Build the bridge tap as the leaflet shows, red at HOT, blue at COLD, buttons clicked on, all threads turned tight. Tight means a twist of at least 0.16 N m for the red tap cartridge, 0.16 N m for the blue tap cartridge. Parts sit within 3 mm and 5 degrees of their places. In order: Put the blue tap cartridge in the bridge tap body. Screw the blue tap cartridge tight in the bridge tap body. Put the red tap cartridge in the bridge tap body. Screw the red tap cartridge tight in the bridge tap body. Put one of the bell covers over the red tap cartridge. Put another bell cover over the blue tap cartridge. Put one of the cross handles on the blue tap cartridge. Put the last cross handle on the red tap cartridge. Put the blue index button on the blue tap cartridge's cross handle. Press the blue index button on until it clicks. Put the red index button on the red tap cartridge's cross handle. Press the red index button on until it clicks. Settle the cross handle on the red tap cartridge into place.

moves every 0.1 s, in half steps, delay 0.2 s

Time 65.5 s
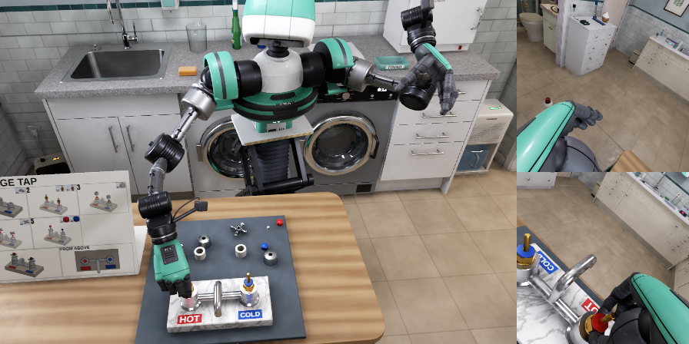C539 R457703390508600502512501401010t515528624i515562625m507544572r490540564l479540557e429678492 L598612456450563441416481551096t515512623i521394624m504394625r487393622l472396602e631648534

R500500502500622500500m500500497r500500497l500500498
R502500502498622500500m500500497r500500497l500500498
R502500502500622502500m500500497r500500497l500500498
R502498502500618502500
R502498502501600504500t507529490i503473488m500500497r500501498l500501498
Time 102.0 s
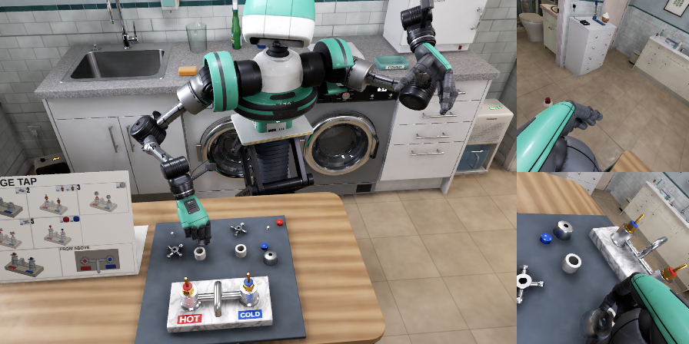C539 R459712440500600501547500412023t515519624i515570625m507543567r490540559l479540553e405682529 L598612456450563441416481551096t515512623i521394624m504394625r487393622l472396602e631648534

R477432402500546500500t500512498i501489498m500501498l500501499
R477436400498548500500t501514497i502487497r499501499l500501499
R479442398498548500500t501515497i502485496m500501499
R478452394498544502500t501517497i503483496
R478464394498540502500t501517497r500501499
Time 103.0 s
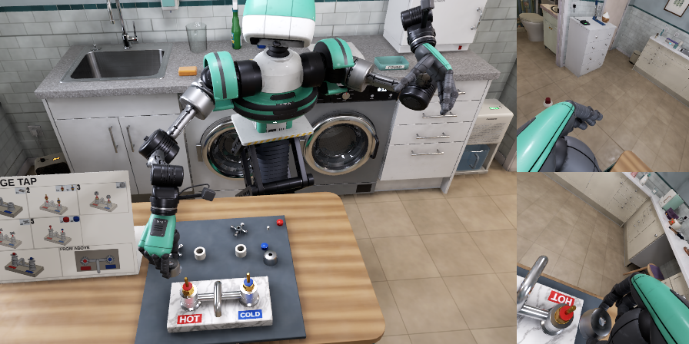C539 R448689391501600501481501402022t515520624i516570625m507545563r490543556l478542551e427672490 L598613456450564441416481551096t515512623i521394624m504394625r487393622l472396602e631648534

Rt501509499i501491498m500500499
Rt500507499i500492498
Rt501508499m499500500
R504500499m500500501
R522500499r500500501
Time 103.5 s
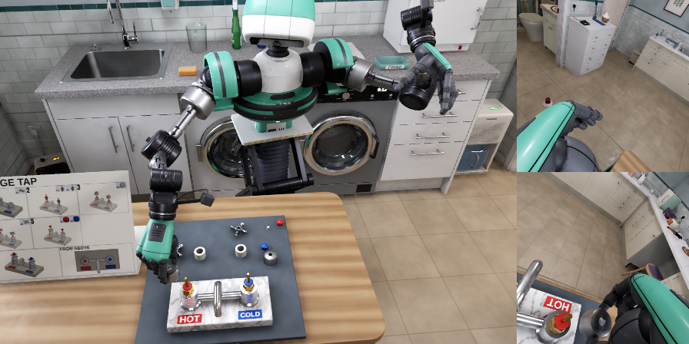C539 R448689391500600500481500402023t515519624i515570625m507545562r490543556l478542551e427672490 L598612456450563441416481551096t515512623i521394624m504394625r487393622l472396602e631648534

R540500499
R546510498
R540522499
R524532501
R506534501
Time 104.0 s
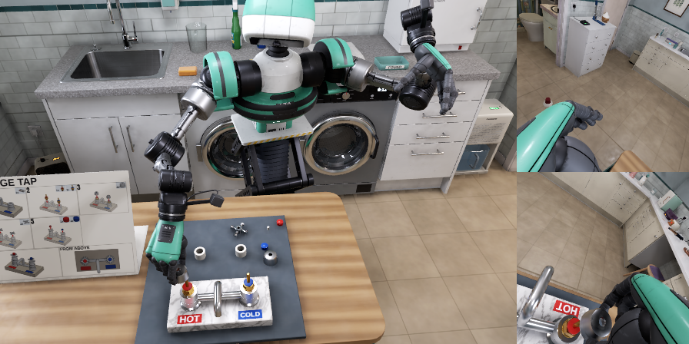C539 R455691390500600500481500402023t515519624i514570625m507545563r490543557l478542551e431674488 L598612456450563441416481551096t515512623i521394624m504394625r487393622l472396602e631648534

R498522500
hold
hold
hold
hold
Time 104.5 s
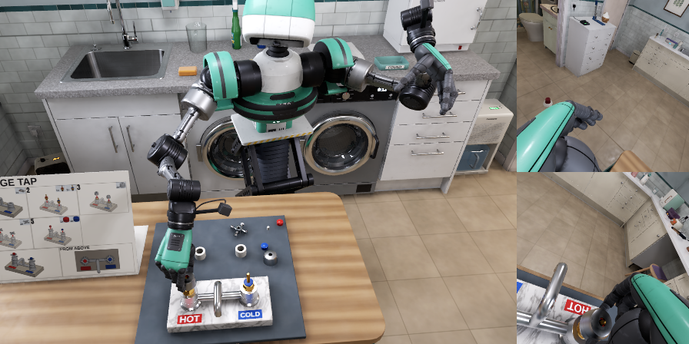C539 R457696390500600500481500402023t515519624i514570625m507545563r490543557l478542551e431676489 L598612456450563441416481551096t515512623i521394624m504394625r487393622l472396602e631648534

hold
R498502500
R496506499
R496508499
R496508499
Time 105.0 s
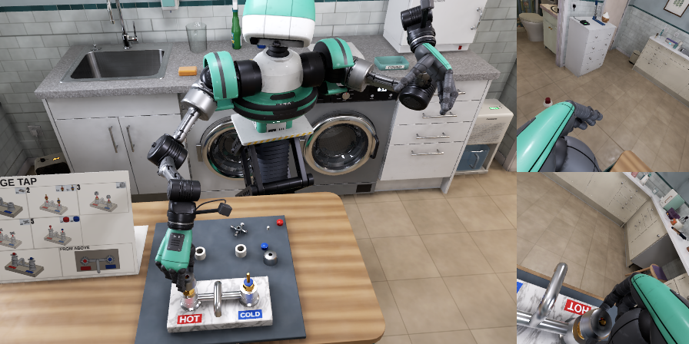C539 R457697390500600500481500402023t515519624i514570625m507545563r490543557l478542551e431676489 L598612456450563441416481551096t515512623i521394624m504394625r487393622l472396602e631648534

R498508500
R500508500
R502508502
R502508502
R500510500
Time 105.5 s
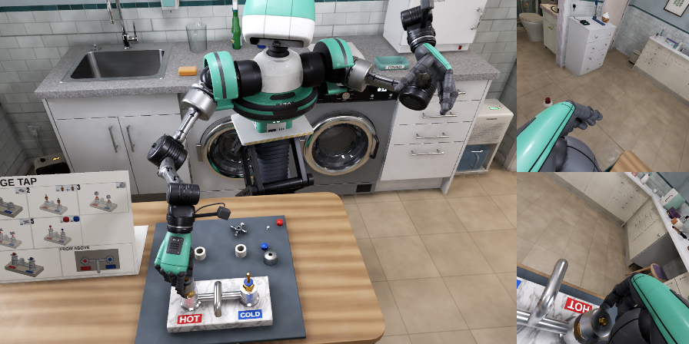C539 R456699390500600500481500402023t515519624i514570625m507545563r490543557l478542551e431677490 L598612456450563441416481551096t515512623i521394624m504394625r487393622l472396602e631648534

R500510500
R500510502
R500508502
R500508500
R500508500
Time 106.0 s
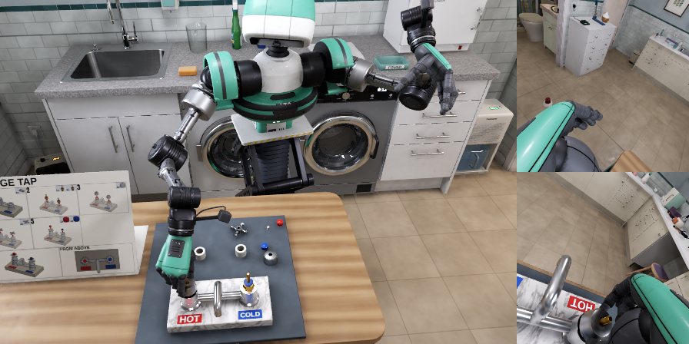C539 R457702390500600500481500402023t515519624i514570625m507545563r490543557l478542551e431678490 L598612456450563441416481551096t515512623i521394624m504394625r487393622l472396602e631648534

R500510500
R500510502
hold
Rt500509499
Rt501511498i502490498r500500499
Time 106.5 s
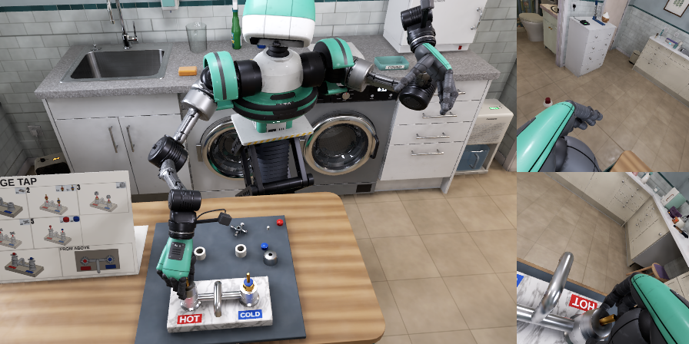C539 R457704390500600500481500402023t515519624i514570625m507545563r490543557l478542551e431678491 L598612456450563441416481551096t515512623i521394624m504394625r487393622l472396602e631648534

Rt501513498i502488498
Rt501510498i502490498
R500502500t500503500i500497500r500500501
Rt500499500i500501500
R500500500t500498500i499501500
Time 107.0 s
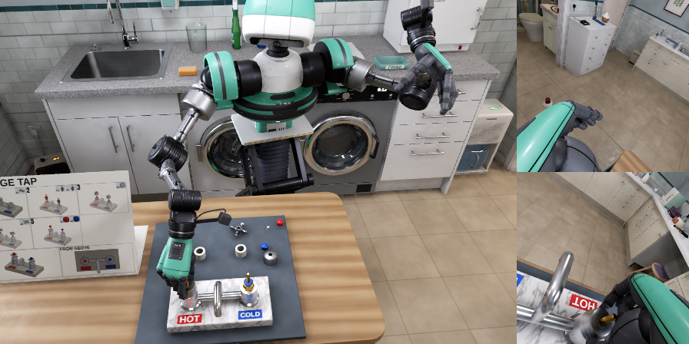C539 R457704390500600500481500402023t515519624i515570625m507545563r490543556l478542551e431678491 L598612456450563441416481551096t515512623i521394624m504394625r487393622l472396602e631648534

R500496500t500498500i500502500
R500482500t500497500i500502500
R500464500500502500500t500495500i500507500m500500502r500499501l500499501
R504434501t500492500i500511500m500499505r500498503l500500503
R511418511499504496500t500495500m500500506r500499503l500499503
R538438531496512488500m499500506r500497504l501498506
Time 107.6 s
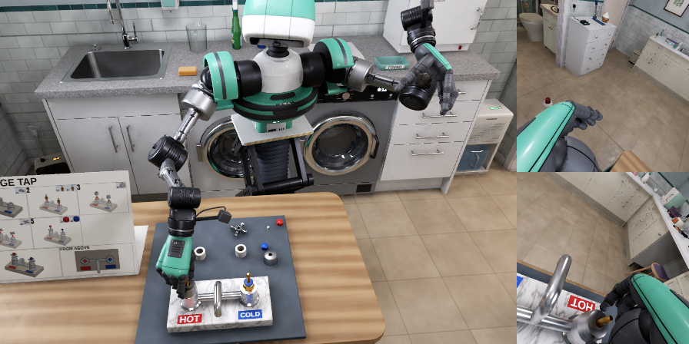C539 R457699390500600500480500402031t515514624i514576626m507545564r490543558l478541552e431676489 L598612456450563441416481551096t515512623i521394624m504394625r487393622l472396602e631648534

R564476554495520480500m499500505r500498504
R580514568493522479500m500499504l500500503
R582536572493522479500m500499503r500500502l500500502
R584550572493522479500r500500502
R582554570493522479500
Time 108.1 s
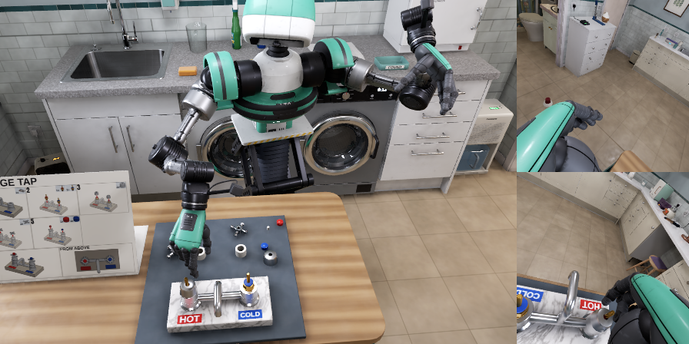C539 R471691402513599495467499405039t515510624i515583626m506544573r490540563l478540558e431683494 L598612456450563441416481551096t515512623i521394624m504394625r487393622l472396602e631648534

R582560568491520481500r500500502e509552541
R580560568491520481500r500501501
R580558568492518483500
R580552568492516485500
R570538559495512491500
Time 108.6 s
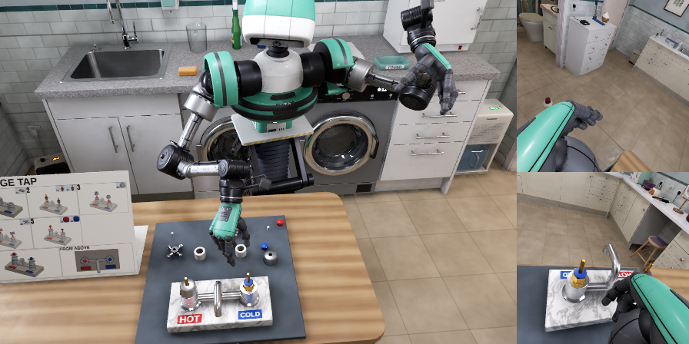C539 R492705419529594483450500414038t515510624i515583626m506543574r490540566l478539559e435697504 L598612456450563441416481551096t515512623i521394624m504394625r487393622l472396602e631648534

R557524547497506494500
R532510526
R511504509500500498500
R500500500
hold
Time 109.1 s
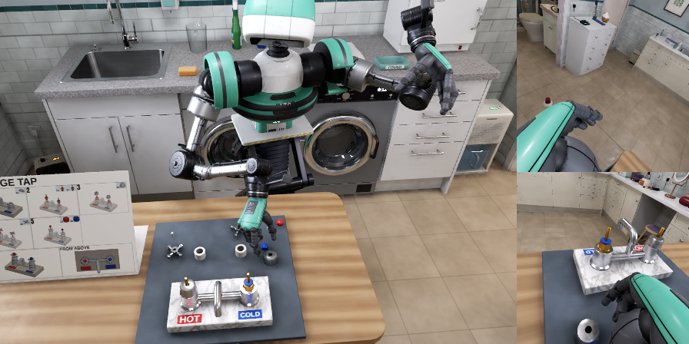C539 R507713431533591477444500417038t515510624i515583626m506543574r490540566l478539559e441703509 L598612456450563441416481551096t515512623i521394624m504394625r487393622l472396602e631648534

R500502500t500503500i500498500
R505516495t500505500i500495500
R509534493e500502502
R507542493t500504500i500495500
R503540496t500504500i500495500
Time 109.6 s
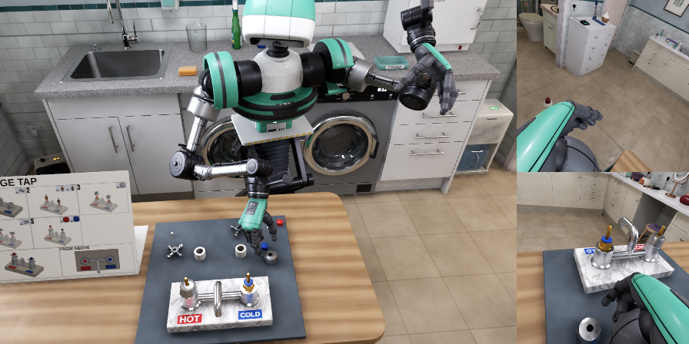C539 R507715430534591477444500417034t515513624i515580626m506543574r490540566l478539559e441703509 L598612456450563441416481551096t515512623i521394624m504394625r487393622l472396602e631648534

R502530498i500494500
R500520500t500504500i500494500
R500510500t500504500i500494500
Rt500504500i500494500
Rt500501500i500498500
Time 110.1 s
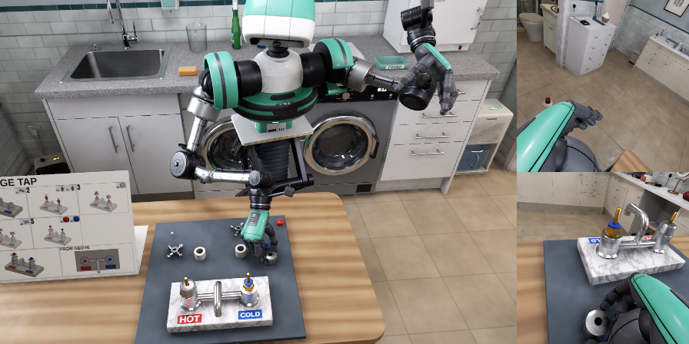C539 R508723429534591477444500417025t515518624i515573626m506543574r490540566l478539559e441704511 L598612456450563441416481551096t515512623i521394624m504394625r487393622l472396602e631648534

Rt500507499i501492498m500500499r500500499
Rt501514497i502486496m500500497r500500497l501500497
Rt501518496i502482495
R500498500m500500497r500500497
R500488500t501518496m500500497r500500497l500500498
R500474498m500500497l500500498
R495448493500502500500i503483496m500500497r500500497l500501498
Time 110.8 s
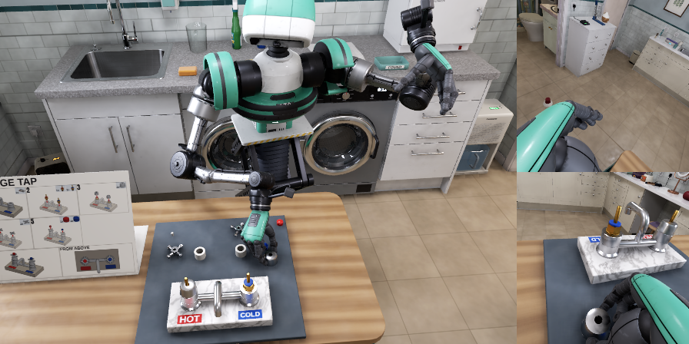C539 R508723429534591477444500417021t515520624i514569625m506543570r490540562l479539556e441704511 L598612456450563441416481551096t515512623i521394624m504394625r487393622l472396602e631648534

R486424482500506500500
R473412463500508500500m500500497r500501497l500501498e508472457
R461410449500512500500
R452414438500514500500i502482495m500500497l500501498
R449418436500514500500m500501498r499501498l500501498
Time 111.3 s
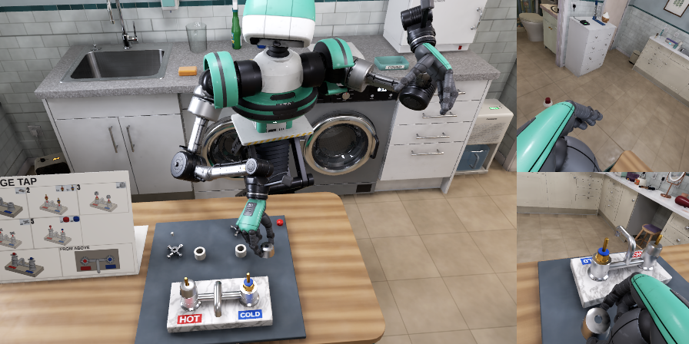C539 R503704422533591475439500421021t515520624i515570625m506543565r490541558l479541553e443699503 L598612456450563441416481551096t515512623i521394624m504394625r487393622l472396602e631648534

R447428430500514500500
R444442427500512500500
R447470432500508500500m500501499r500502499
R457494445498504500500
R476504469498502500500
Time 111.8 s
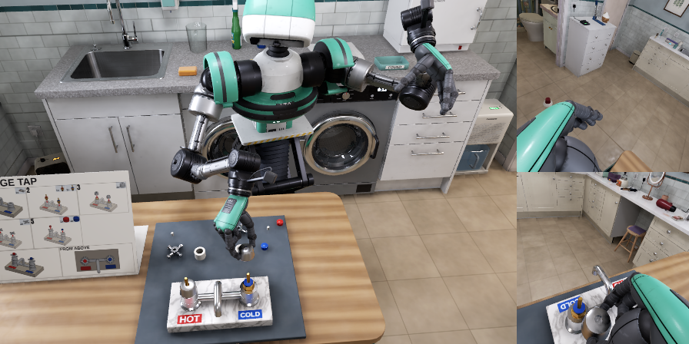C539 R489688404530591472431501428022t515520624i514570625m506545563r490542556l478542551e445689492 L598612456450563441416481551096t515512623i521394624m504394625r487393622l472396602e631648534

R491500489
hold
R500500502
hold
hold
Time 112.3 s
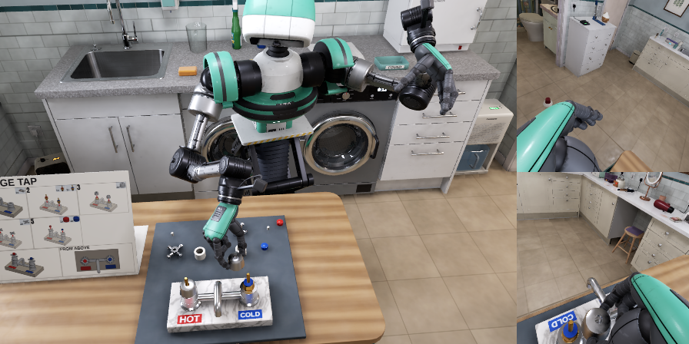C539 R486689400530591471430500428022t515520624i514570625m506545563r490543556l478542551e445688491 L598612456450563441416481551096t515512623i521394624m504394625r487393622l472396602e631648534

R519500487e511490489
R535502475
R539512473
R531524478
R519532487
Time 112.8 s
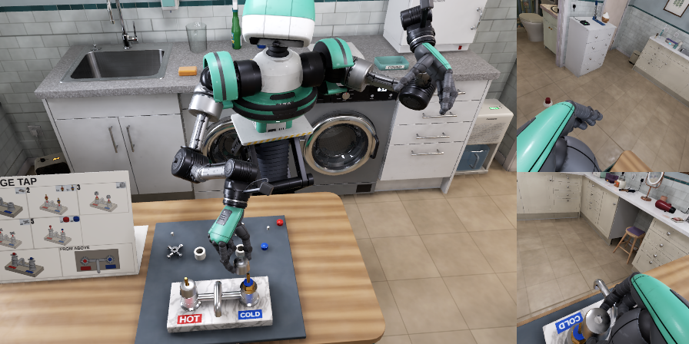C539 R491690396530591472430500428022t515520624i514570625m506545563r490543556l478542551e449687488 L598612456450563441416481551096t515512623i521394624m504394625r487393622l472396602e631648534

R506532497
R500522502
hold
hold
hold
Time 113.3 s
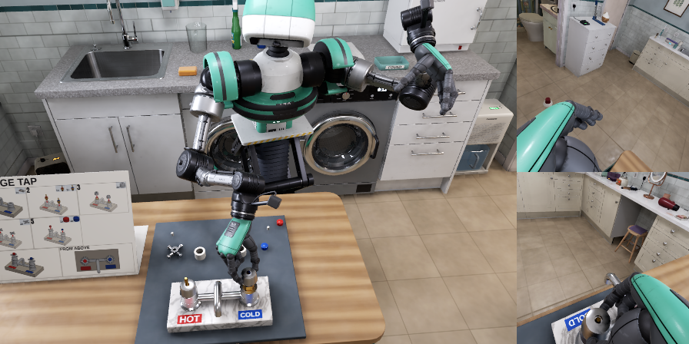C539 R494696394530591471430500428022t515520624i514570625m506545563r490543556l478542551e451688489 L598612456450563441416481551096t515512623i521394624m504394625r487393622l472396602e631648534

hold
R498500500
R496502499
R496506497
R497508496
R498508498
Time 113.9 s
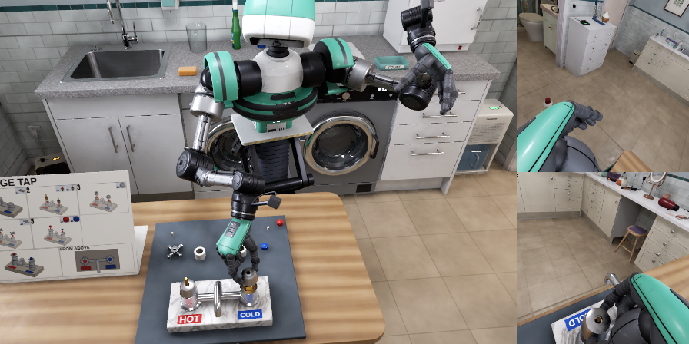C539 R493697394530591471430500428022t515520624i514570625m506545563r490543556l478542551e451688489 L598612456450563441416481551096t515512623i521394624m504394625r487393622l472396602e631648534

R500508500
R500508502
R500510502
R500510502
R500508500
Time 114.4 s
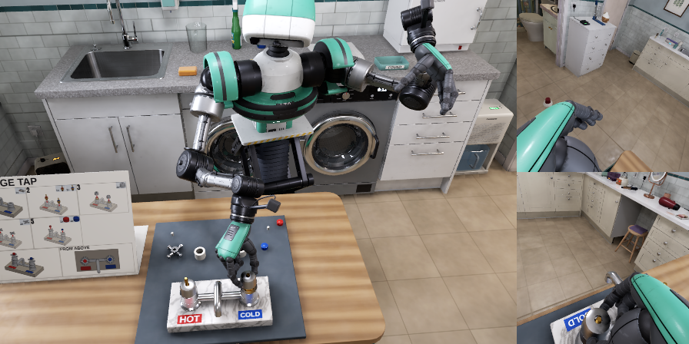C539 R493699393530591471430500428022t515520624i514570625m506545563r490543556l478542551e451689490 L598612456450563441416481551096t515512623i521394624m504394625r487393622l472396602e631648534

R500508500
R500510500
R500510502
R500510502
R500510502
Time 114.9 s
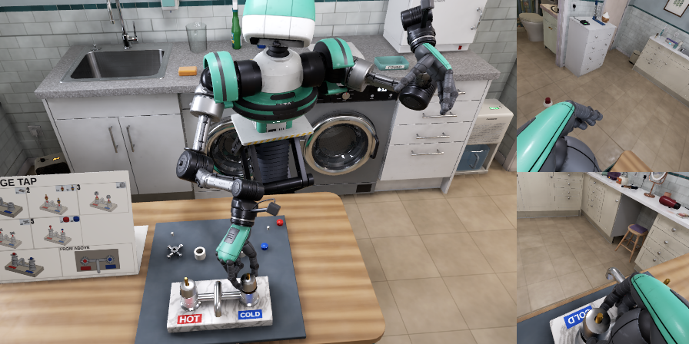C539 R493702393530591471430500428022t515520624i514570625m506545563r490543556l478542551e450690491 L598612456450563441416481551096t515512623i521394624m504394625r487393622l472396602e631648534

R500510500
R500508500
hold
hold
hold
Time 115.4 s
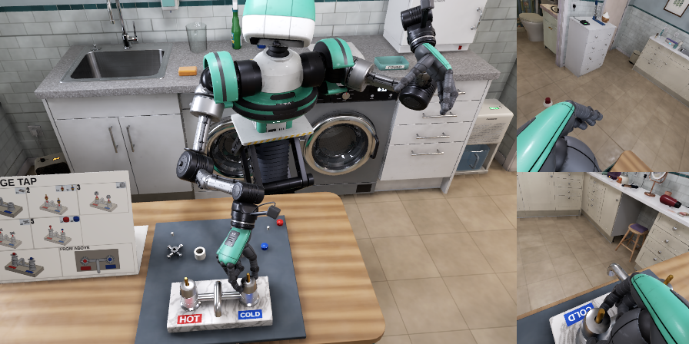C539 R493704393530591471430500428022t515520624i515570625m506545563r490543556l478542551e450691491 L598612456450563441416481551096t515512623i521394624m504394625r487393622l472396602e631648534

Rt501513498i502487497
Rt500504499i501495499
R500500500t500499500i500501500
R500496500t500499500i500501500
R500482500t500499500i500502500
R501466504500498500500t500498500i500502500
R495454523500482500500t500497500i500503500
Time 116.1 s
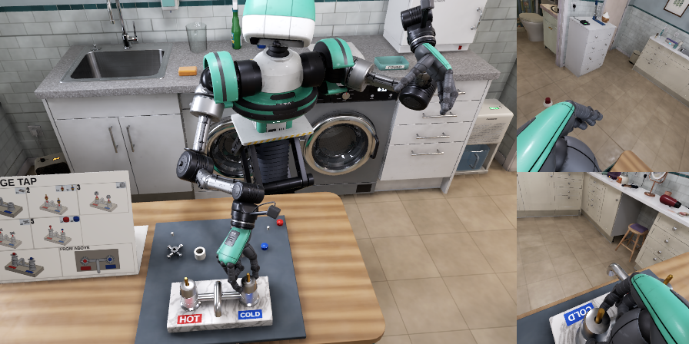C539 R493703393530591471430500428025t515518624i515572625m506545563r490543556l478542551e451691491 L598612456450563441416481551096t515512623i521394624m504394625r487393622l472396602e631648534

R490456546500464500500t500498500i500504500m500500501r500499501l500500501
R480482577502448502500t500501500m500499505r500498504l500499504
R477508602502436502500t500501500i500502500m500498507l500499503
R476528612500430502500m500498508r500498506l501498505e391514589
R477534614500428500500m500500506r500500504l500500503
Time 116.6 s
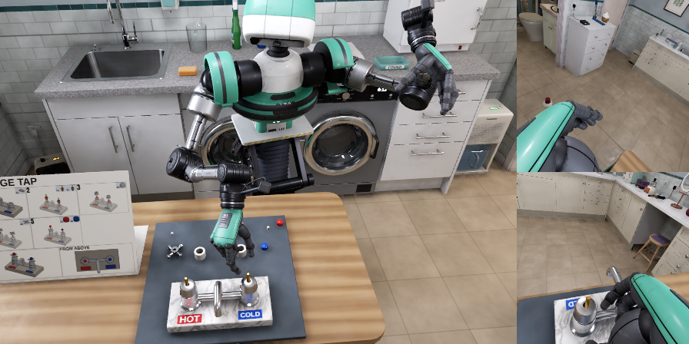C539 R490697409536592483458500409028t515517624i515576625m506544567r490541559l478541554e436693499 L598612456450563441416481551096t515512623i521394624m504394625r487393622l472396602e631648534

R479540614502430500500m500500504r500500504l500500503
R481544613502434502500r500500502l500500502
R480548611502438502500r500500502
R480544610502444500500m500500501r500500502
R482534597500460500500l501500501
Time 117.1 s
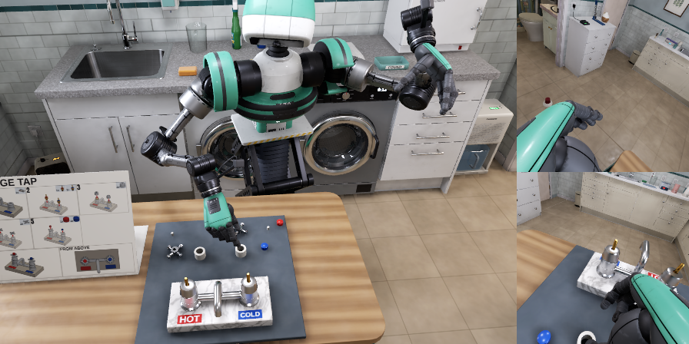C539 R485708439538592506517500401028t515517624i515576625m506543573r490541564l478540558e413691524 L598612456450563441416481551096t515512623i521394624m504394625r487393622l472396602e631648534

R484522579500476500500r500499501
R490512546502488500500
Rl500499501
R500500502
hold
